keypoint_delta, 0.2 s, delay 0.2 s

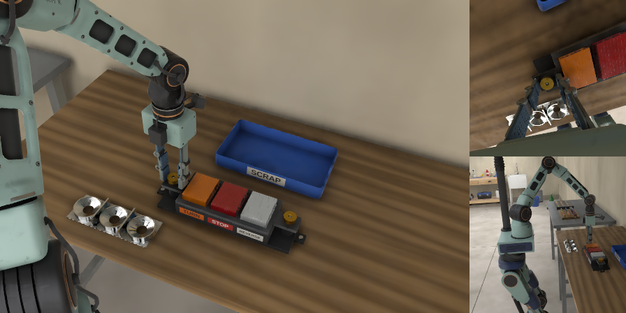R -110 729 713, 0 100 -1, 87 -1 -50, 38. Base. Camera 1660, 3 68 73, 100 -4 0

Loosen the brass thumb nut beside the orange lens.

R499500501532500480467500518 B500500500
